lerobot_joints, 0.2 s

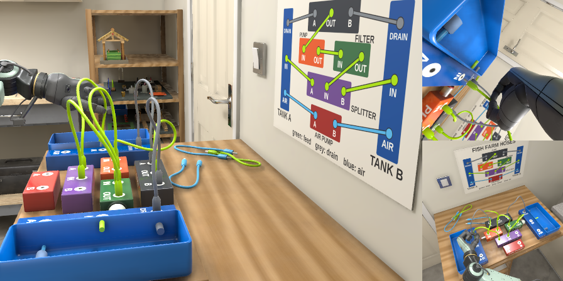R joints -54 14 104 -63 -73 -38, 583 300 159, 70 -69 -17, 67 72 -17, 0, tips 22 47 129, 25 64 132, 8 54 76, -14 51 68. Torso joints 699. Base. Camera 584 -833 371, 22 94 -25, 97 -22 0
{"j1.pos": -54.5, "j2.pos": 14.4, "j3.pos": 104.1, "j4.pos": -63.4, "j5.pos": -73.1, "j6.pos": -38.2, "grip.pos": 0, "thumb_x.pos": 22.0, "thumb_y.pos": 46.7, "thumb_z.pos": 129.1, "index_x.pos": 24.8, "index_y.pos": 64.0, "index_z.pos": 131.9, "middle_x.pos": 8.2, "middle_y.pos": 53.7, "middle_z.pos": 75.8, "ring_x.pos": -13.5, "ring_y.pos": 51.5, "ring_z.pos": 67.7, "t1.pos": 699.2, "forward.pos": 0.0, "left.pos": 0.0, "turn_left.pos": 0.0}

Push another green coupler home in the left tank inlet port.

{"j1.pos": -55.0, "j2.pos": 13.7, "j3.pos": 103.3, "j4.pos": -65.8, "j5.pos": -71.8, "j6.pos": -36.3, "grip.pos": 0, "thumb_x.pos": 26.7, "thumb_y.pos": 71.7, "thumb_z.pos": 112.1, "index_x.pos": 30.1, "index_y.pos": 40.3, "index_z.pos": 113.4, "middle_x.pos": 8.2, "middle_y.pos": 53.7, "middle_z.pos": 75.8, "ring_x.pos": -13.5, "ring_y.pos": 50.8, "ring_z.pos": 67.7, "t1.pos": 699.2, "forward.pos": 0.0, "left.pos": 0.0, "turn_left.pos": 0.0}
